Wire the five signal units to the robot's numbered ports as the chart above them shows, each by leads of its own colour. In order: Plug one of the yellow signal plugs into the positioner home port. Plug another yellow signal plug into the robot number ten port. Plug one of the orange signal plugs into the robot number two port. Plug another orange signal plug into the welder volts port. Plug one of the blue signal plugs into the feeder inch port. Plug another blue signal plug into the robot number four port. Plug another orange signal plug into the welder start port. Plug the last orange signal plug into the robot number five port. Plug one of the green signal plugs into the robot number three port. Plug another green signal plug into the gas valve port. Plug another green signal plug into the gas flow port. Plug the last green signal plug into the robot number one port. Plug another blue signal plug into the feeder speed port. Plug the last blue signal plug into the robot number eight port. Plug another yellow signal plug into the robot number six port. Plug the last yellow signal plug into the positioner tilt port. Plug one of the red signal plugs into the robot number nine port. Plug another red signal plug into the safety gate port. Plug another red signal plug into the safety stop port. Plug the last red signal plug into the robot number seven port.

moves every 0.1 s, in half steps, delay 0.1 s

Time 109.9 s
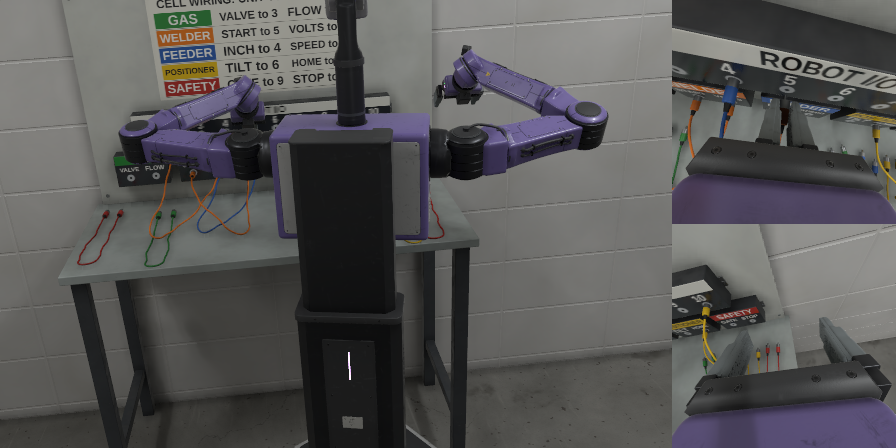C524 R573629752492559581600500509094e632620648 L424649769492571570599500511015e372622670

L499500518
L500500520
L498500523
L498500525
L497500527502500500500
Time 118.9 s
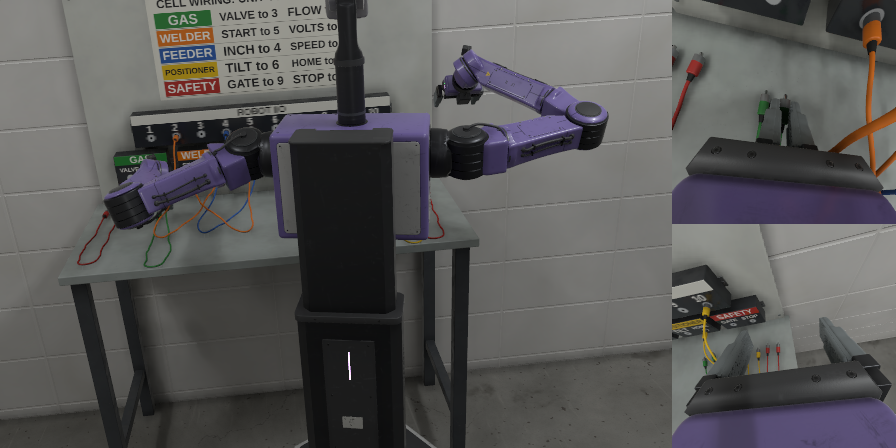C524 R573629752492559581600500509094e632620649 L358694742491570570599500513014e375644621

L452454482500504500500
L471434477
L486418470
L498408468
L504404467
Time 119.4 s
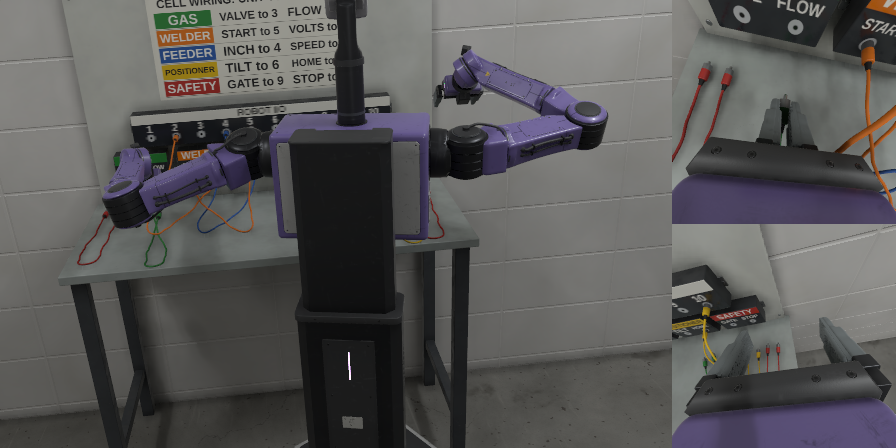C524 R573629752492559581600500509094e632620649 L352681737492570571599500511014e376642617

L508406468
L513408471
L522414476
L533420480
L546426483
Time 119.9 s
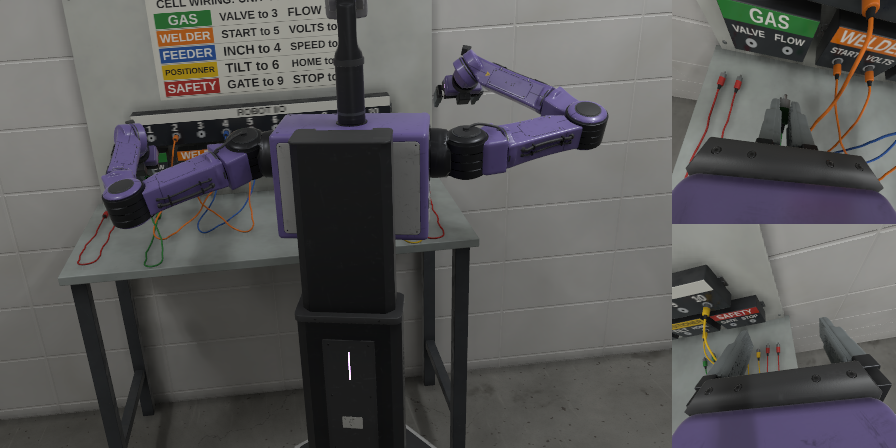C524 R573629752492559581600500509094e632620649 L355663732492570571599500511014e377639612

L557434488e502482489
L570442493
L579452498
L588460504
L594466511
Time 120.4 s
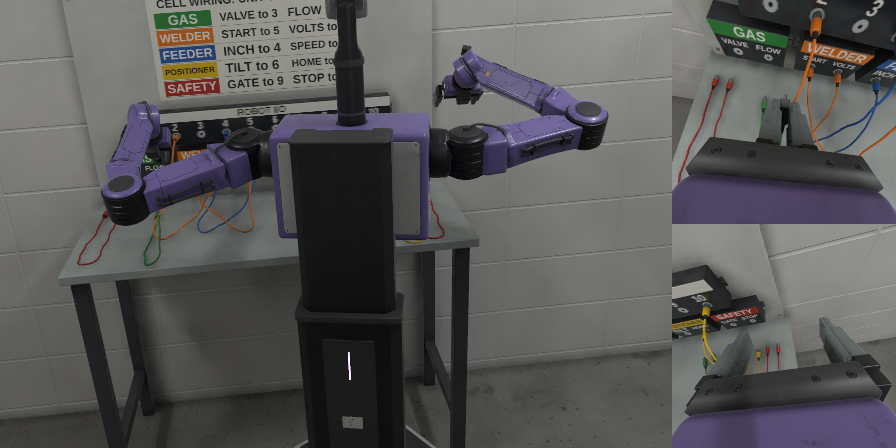C524 R573629752492559581600500509094e632620649 L368652730492570571599501511014e377637611

L595472519
L590474526
L579478534
L565482543
L549486554
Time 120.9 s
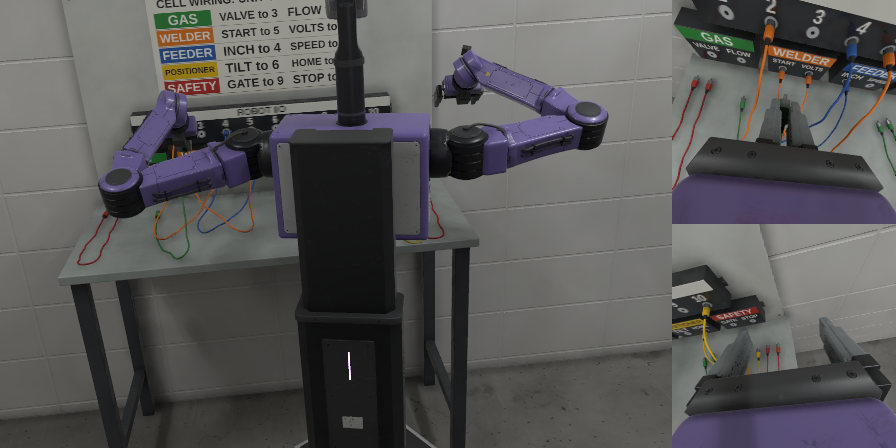C524 R573629752492559581600500509094e632620649 L385647735492571570599500511014e373634618

L534490565
L519494580
L505496593
L496502602
L491510603
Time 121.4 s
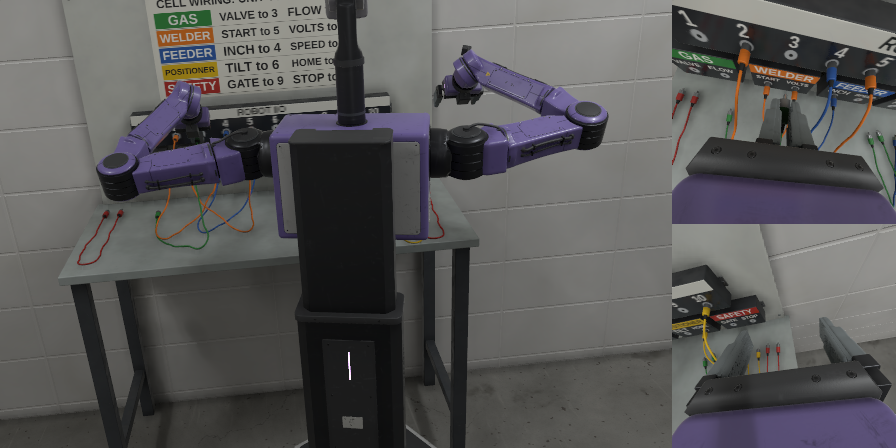C524 R573629752492559581600500509094e632620649 L389646749492571570599500511014e369631632

L490518591
L491522571
L493518542
hold
L499502506
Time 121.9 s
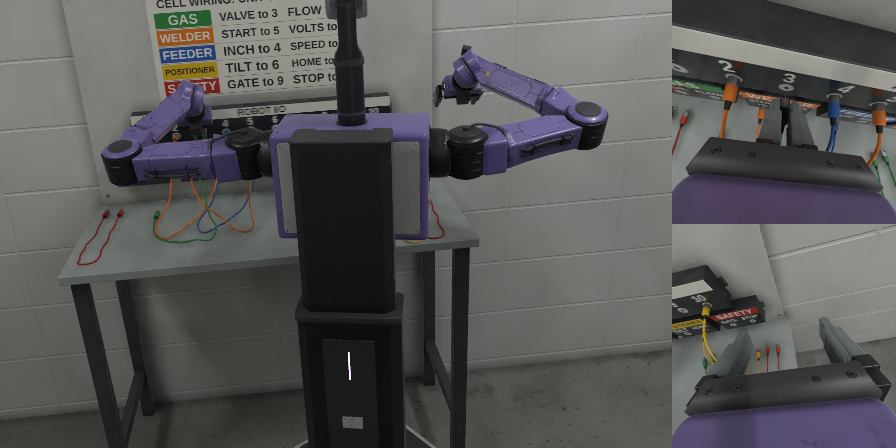C524 R573629752492559580600500509094e632620649 L388649764492571570599500511014e368628647

hold
hold
L500500500
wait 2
L498500502498502498500
L499500508494504499500
L498500513
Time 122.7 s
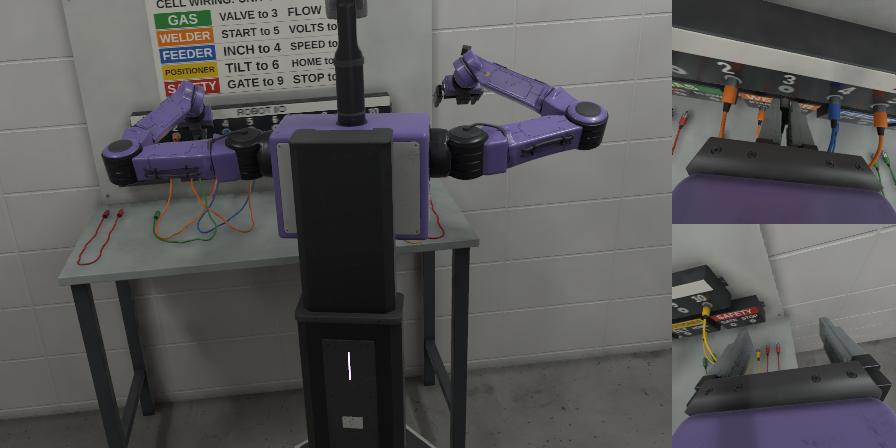C524 R573629752492559581600500509094e632620649 L387649765492571570599500511014e368627648

L499500516496502499500
L498500521
L498500523
L496500525
L497500527
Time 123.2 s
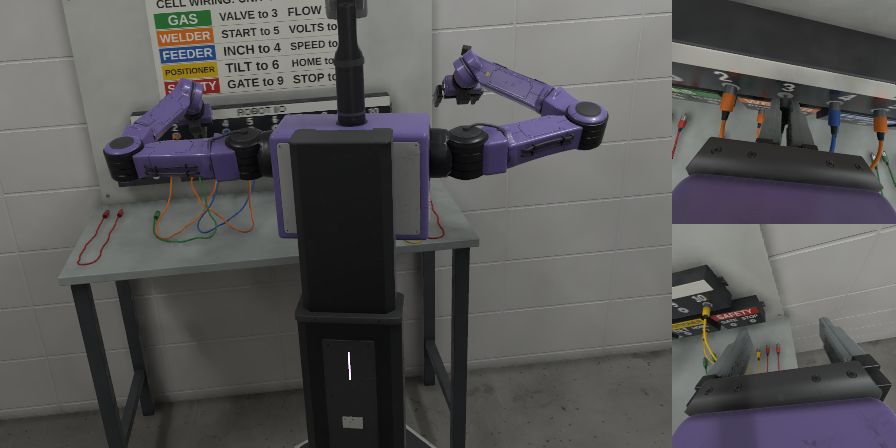C524 R573629752492559581600500509094e632620649 L387649767494573568600500510014e368626652

hold
hold
L497500505
L499500496
L499500494
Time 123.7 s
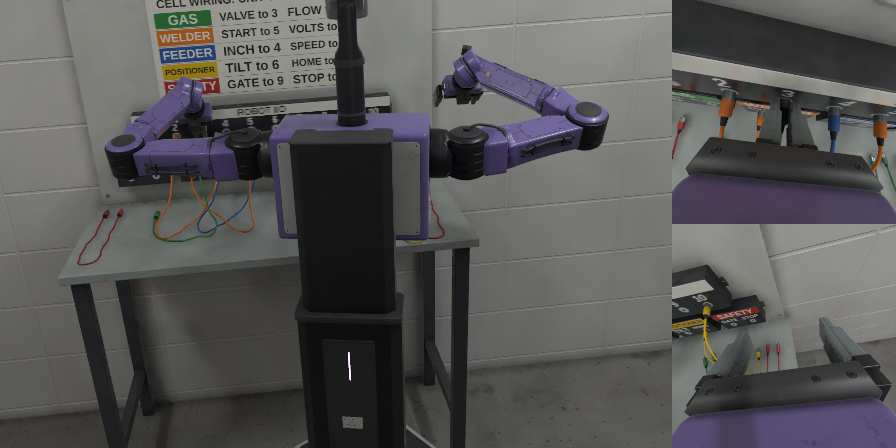C524 R573629752492559581600500509094e632620649 L387649769494573568600499510014e368626652

hold
L501500496
L499500494
R500500500
hold
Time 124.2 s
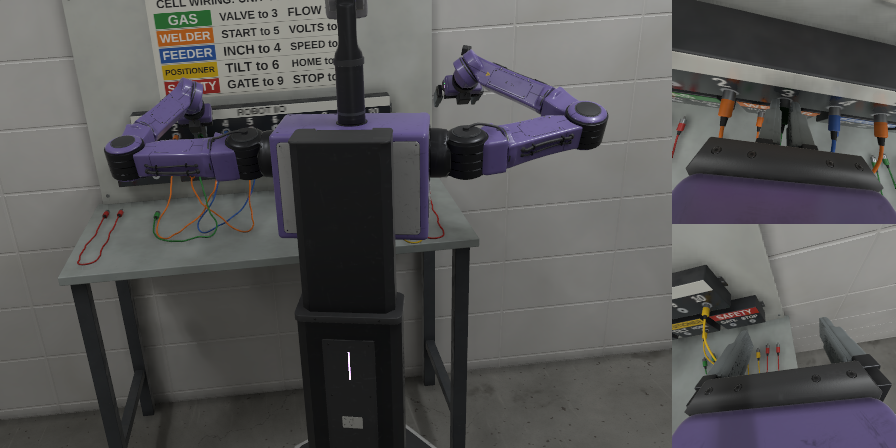C524 R573629752492559580600500509094e632620648 L387649769494572569600500509014e368627652

hold
L499500494498498500516
hold
hold
L502500500500500500500
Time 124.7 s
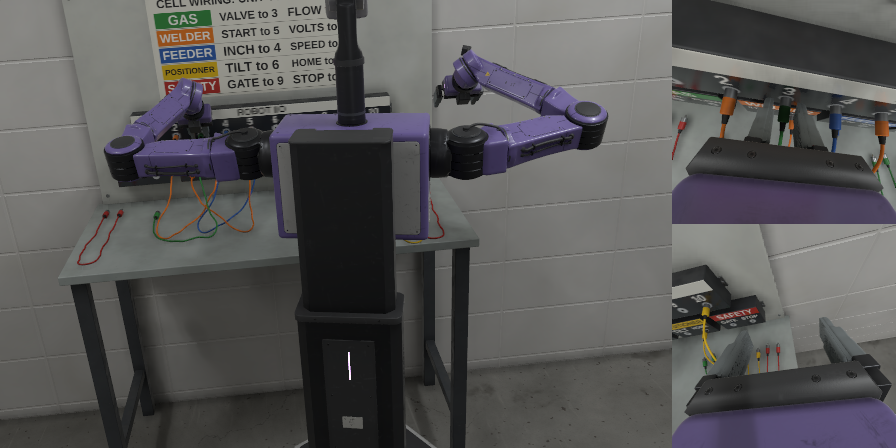C524 R573629752492559581600500509094e632620649 L386649768493573568599500510030e368627651

R502500500 L504494497
L504480487
L504466469
L505456450
L506462434e497502450
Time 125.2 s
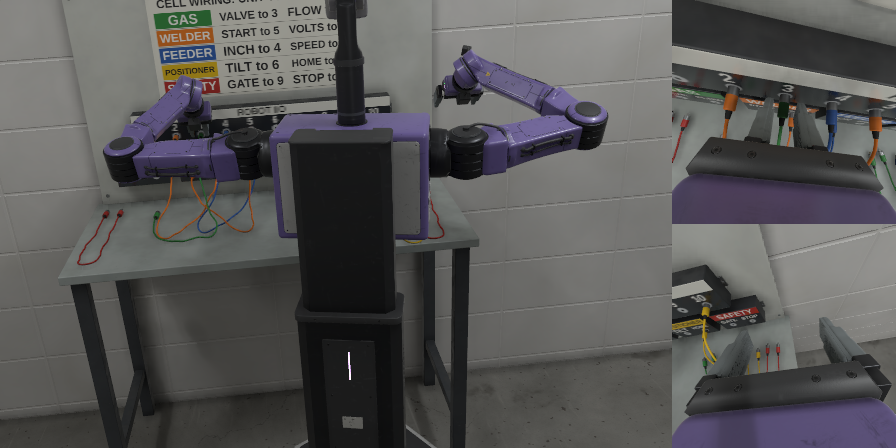C524 R573629752492559580600500509094e632620648 L387645764493572569600500510030e368627649

L507476426
L498488425
L486494433
L468496445
L447498453
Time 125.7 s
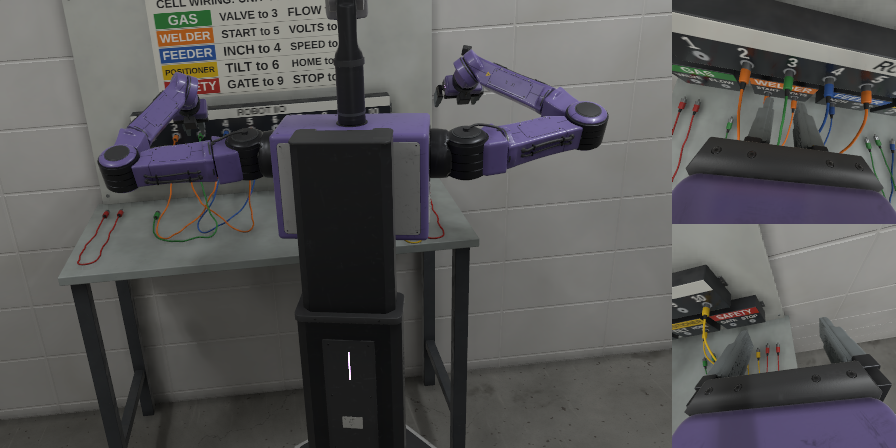C524 R573629752492559581600500509094e632620649 L386642751493572569599500510030e368629636

L426500461500502500500
L402502467502502500500
L393504473
L394508477
L405516483
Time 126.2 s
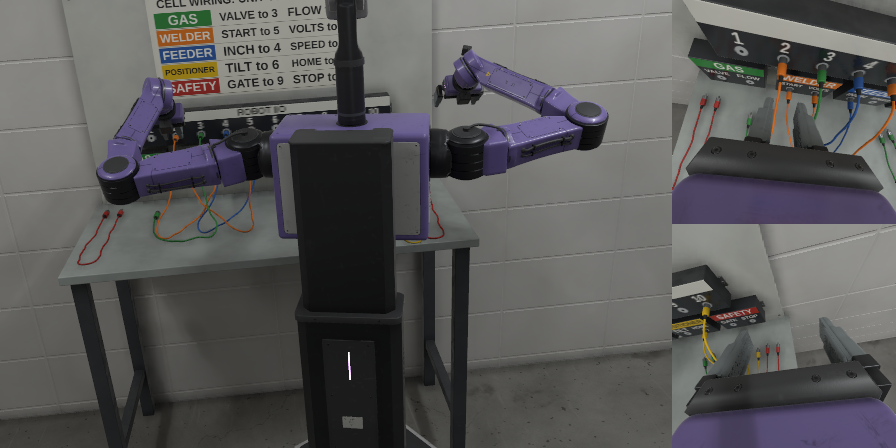C524 R573629752492559581600500509094e632620648 L369642744494572570600500509030e370632627

L420526486502500500500
R500500500 L433538490
L444548492
L454562492
L464574494e507510482
